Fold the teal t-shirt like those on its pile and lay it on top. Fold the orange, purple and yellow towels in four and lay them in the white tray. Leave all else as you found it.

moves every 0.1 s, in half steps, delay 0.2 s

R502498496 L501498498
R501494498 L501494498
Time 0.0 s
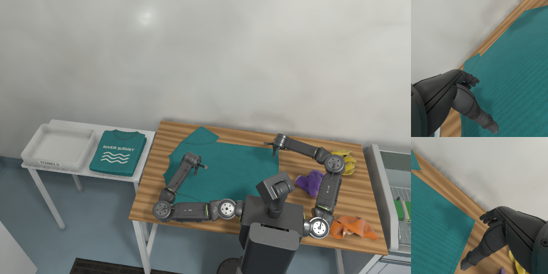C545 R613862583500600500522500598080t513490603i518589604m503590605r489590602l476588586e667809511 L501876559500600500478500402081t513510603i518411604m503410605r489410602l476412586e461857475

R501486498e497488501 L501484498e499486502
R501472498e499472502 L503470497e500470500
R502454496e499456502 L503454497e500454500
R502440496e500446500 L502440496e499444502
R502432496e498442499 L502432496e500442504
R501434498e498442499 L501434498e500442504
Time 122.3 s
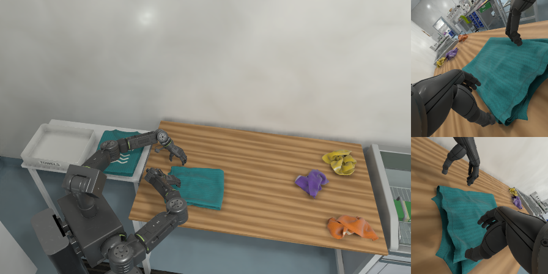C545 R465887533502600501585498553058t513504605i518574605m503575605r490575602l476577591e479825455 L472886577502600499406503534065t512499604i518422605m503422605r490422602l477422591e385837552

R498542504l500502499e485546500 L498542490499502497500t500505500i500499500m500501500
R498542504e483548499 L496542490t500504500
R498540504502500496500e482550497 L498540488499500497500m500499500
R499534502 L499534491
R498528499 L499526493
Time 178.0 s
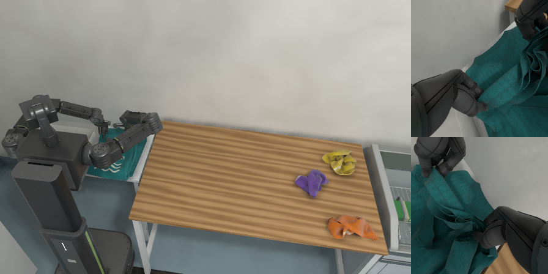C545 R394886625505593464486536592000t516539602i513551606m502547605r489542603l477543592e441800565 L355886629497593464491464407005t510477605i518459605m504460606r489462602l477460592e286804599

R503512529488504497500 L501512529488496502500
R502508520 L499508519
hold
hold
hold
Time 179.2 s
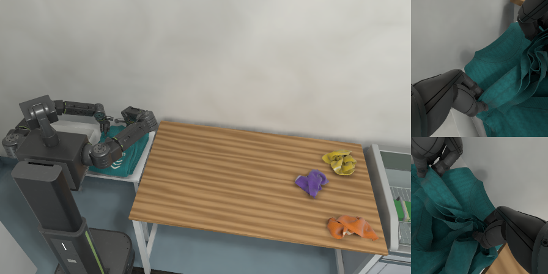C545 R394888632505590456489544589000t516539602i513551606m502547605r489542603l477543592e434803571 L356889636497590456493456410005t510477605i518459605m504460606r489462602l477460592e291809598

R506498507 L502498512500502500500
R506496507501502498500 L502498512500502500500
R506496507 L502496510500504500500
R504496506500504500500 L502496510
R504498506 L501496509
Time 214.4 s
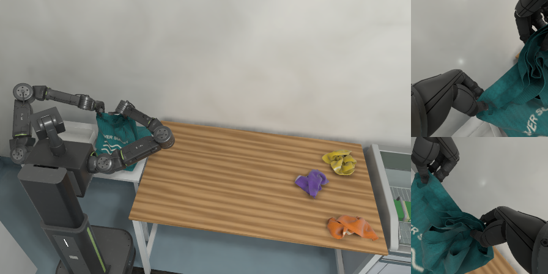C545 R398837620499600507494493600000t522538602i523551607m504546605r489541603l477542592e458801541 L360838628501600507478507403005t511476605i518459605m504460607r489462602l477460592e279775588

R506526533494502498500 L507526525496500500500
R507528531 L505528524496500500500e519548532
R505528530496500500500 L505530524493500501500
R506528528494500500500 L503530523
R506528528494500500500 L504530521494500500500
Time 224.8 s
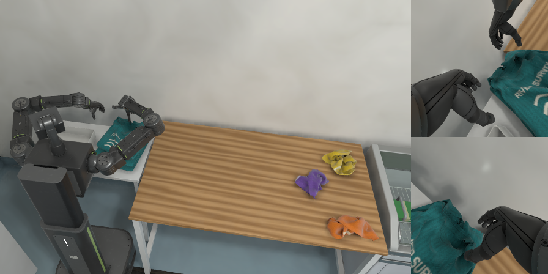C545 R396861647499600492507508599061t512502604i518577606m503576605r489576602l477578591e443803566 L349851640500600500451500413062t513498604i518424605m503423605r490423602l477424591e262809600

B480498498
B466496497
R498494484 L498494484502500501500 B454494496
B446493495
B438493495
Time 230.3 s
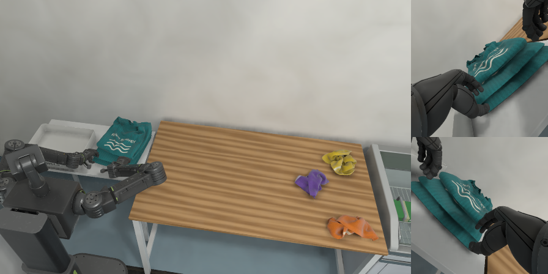C545 R392890571503595530510470595027t513519604i518558605m503559605r489559602l477562592e450823505 L349890583510595529466530411027t513480604i518440605m503439605r490440602l477438592e262836549

R503536503512490498500t500496501i500503500m500502500 L494536504510502498500t499507502i500497501m500500501
R503534503509492499500t500497501 L496534505508502497500
R500530504i500503501 L498530506
R500524504503496499500 L498524506
R500520504 L500522506
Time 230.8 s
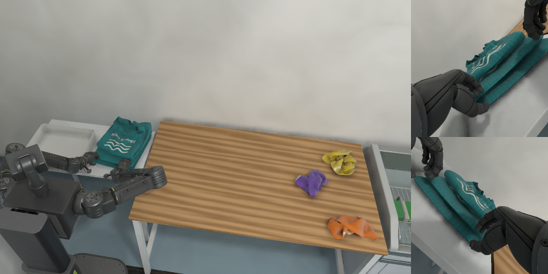C545 R393897572501593537503463593024t513521604i518558605m503559605r489559602l477561592e451829504 L348897584513593534466537413024t513478604i518442605m503441605r490440602l477439592e262841548

R500520504 L500520504
R500520504e494502508 L500520504
R500518504 L500518504
R498514504 L498514504
R499512502 L499512502
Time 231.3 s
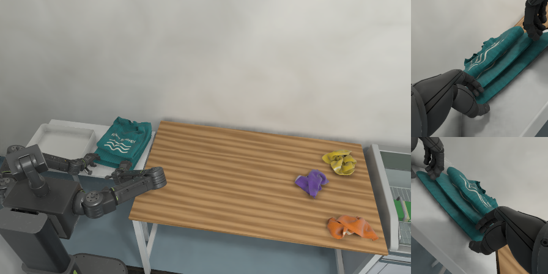C545 R393901574501593537502463593026t513520605i518559605m503559605r489559602l477561592e450831505 L348901586514593535466537414026t512480605i518442605m503441605r490440602l477439592e262844547

R499512502 L499510502
R501512503m500500501r500502501 L499512502e506496502
R500514504 L499512502
R501512503 L499512502
R499514502m500501501 L499512502
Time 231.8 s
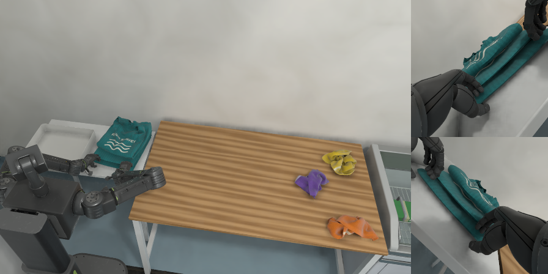C545 R393903574501593537502463593026t513520605i518559605m503558605r489559602l477561592e449832506 L348903586514593535466538414026t512480605i518442605m503442605r490440602l477439592e263845547

L499514502
R499514502
hold
hold
R499514502497500501500r500501500
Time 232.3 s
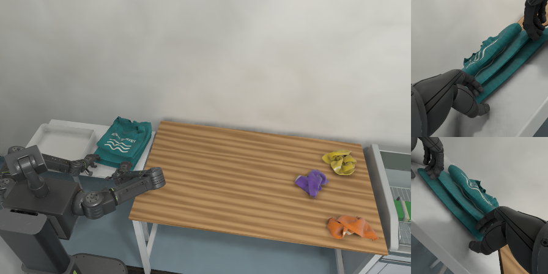C545 R393903574501592538502462592026t513520605i518559605m503558605r489559602l477561592e449833506 L348903586514592536466539414026t512480605i518441605m503441604r490440602l477439592e264845547

Rm501501502
Rm501502502
Lm501500502
Rr500501499
Li500499501
hold
Rr500500501
Li500501500
R500512500m500503503 Li500501499
R499512497 L499512497m500499502
R500512496 L499512493
R498512495 L499512491
R499512493 L498512488
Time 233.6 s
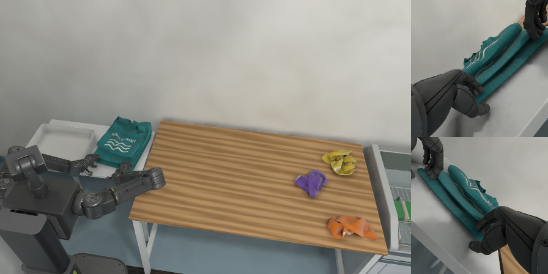C545 R393903574501592539502461592026t513520605i518559605m503559605r489560602l477561592e449833506 L348903586514592536466539414026t512480605i518442605m504441605r490440602l477439592e264845547

R497512492m501501502 L498512488
R497512492 L499512487m500503501
R498512490m501499501 L499512487m500505500
R498512490 L499510487m501508499
R496512490m501496500 L496510488m501508499
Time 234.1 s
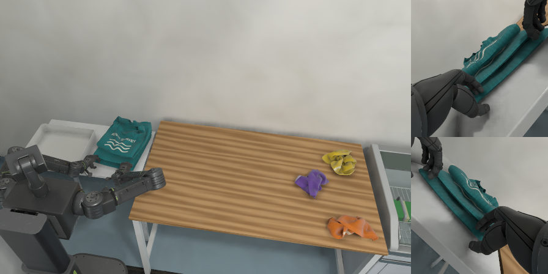C545 R393903573501592539502461592028t513520605i518559605m503563607r489560602l477561592e449833505 L348903584514592536466539414029t512480605i518442605m503435607r490440602l477439592e263846547

R496510490m501494500 L496504488m500504499
R496510490m501492499 L497504486m500500499
R496510490m501490498 L497502486t500503500m500498499
R496510488m501488497 L496502488t500504500
R496510488m501487497 L496502488m500498500
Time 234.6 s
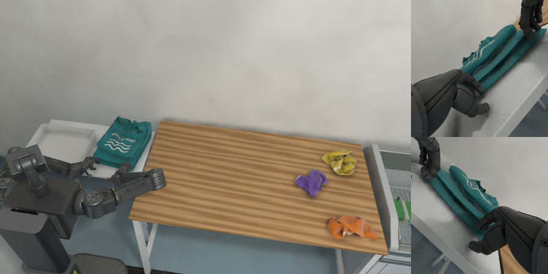C545 R393903572501592539502461592030t513520605i518559605m503566608r489560602l477561592e450833505 L348904582514593535466538414022t512478604i518442605m503444606r490440602l477439592e262846546

R497510486m500486496 L497502486
R496510488m500486496 L499502487t501503501
Rm499500500 Lt501503501
R498502495t500498500m500505501 Lt501503501
Rt500497500m500506502
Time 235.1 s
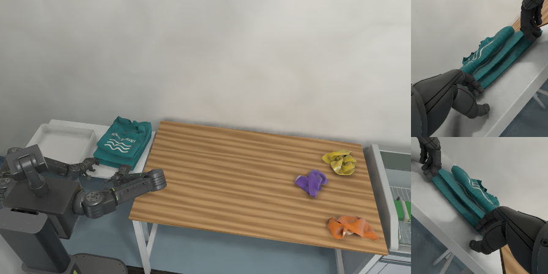C545 R392904570501593538502462593021t513522604i518559605m504552603r489560602l477561592e450834504 L347904580514593535466537414026t512480604i518442605m504441605r490440602l477439592e262847546

Rm500504501
Rt500497501 Lt500504500
Rt500497501 Li500499500m500499500l500499500
R499494497503500499500t500490500i500506500m500506500r500506500l500505500 L499494497503500499500t500511500i500493500m500494500r500494500l500494500
R500480496506502500500t500487500i500507500m500507500r500507500l500507500e503488497 L497480497505500498500t500513500m500493500r500493500l500493500e496484505
R500468496511502500500t500487500l500506500 L498468495508502497500t500513500
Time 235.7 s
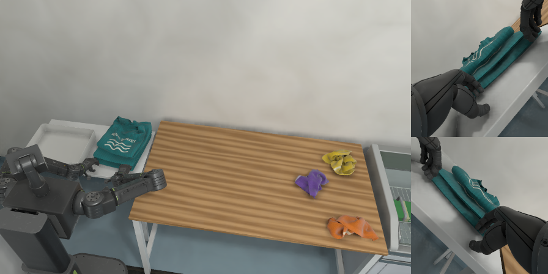C545 R392904569501593537502463593025t513521605i518559605m504559605r489560602l477562592e450834504 L347904579514593535466537414027t513480604i518441605m504441605r490440602l477439592e262847546

R498460495511502500500t500496500 L498460495510502496500t500503500
R498456495513502499500t500502500 L498456495513502495500t500497500
R498456495513502499500t500504500 L498456495513502495500t500495500
R500464504513502499500 L500464506512502496500
R501476518511502500500 L507476525510502496500t500498500
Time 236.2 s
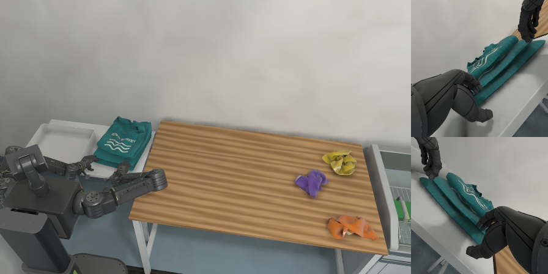C545 R392897569502590544503456590043t513510605i518566606m504566605r489566602l477568592e452832502 L347897579516590540466544417043t513490604i518435605m503434605r490433602l477432592e260845546

R501486533511502500500t500501500e491494516 L511486541510502496500e507488505
R503492540511504500500 L513492551509502495500e510490506
R503496545512504498500 L514494554509504495500e512490507
R504496543512504498500 L514496554510504496500e515496506
R504494543510502498500 L514494554510504496500e515496506
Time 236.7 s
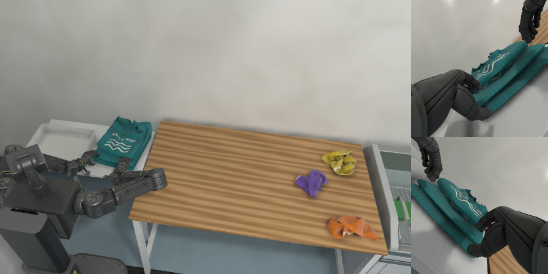C545 R393892574502586550505450586040t513512605i518566606m504566605r489566602l477568592e451831503 L349892586520586546466550420041t513488604i518435605m503434605r490433602l477432592e260843547

R504494543509502499500 L514494556510502496500e513496505
R503494545511504500500 L514494556510502496500e517500505
R503496545511504500500 L514496554510504496500e519500506
R503496545512504498500 L514496554509504495500e519500506
R504496543512502498500 L514496554509504495500e519498506
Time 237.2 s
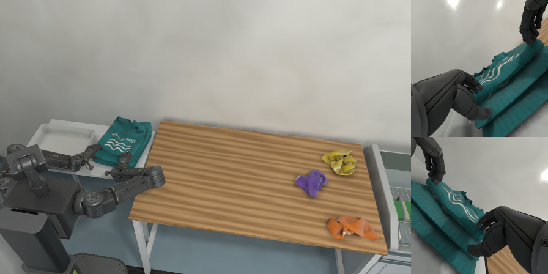C545 R394891584504583556506444582040t513512605i518566606m504566605r489566602l477568592e448832507 L353891597523582552466557425041t513488604i518435605m503434605r490433602l477432592e263842548

R502498536509502499500 L511498546508502497500
R502504527 L507504531
R501508518 L503508519
R502510512 L502512512
R502512510 L502512512
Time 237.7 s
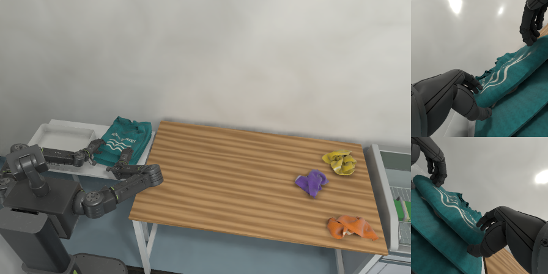C545 R394891592505579561507439579040t513512605i518566606m504566605r489566602l477568592e446833510 L355890607526579555466561429041t513488604i518435605m503434605r490433602l477432592e267843549

R501512509 L502512512
R501512509 L501510509
hold
hold
hold
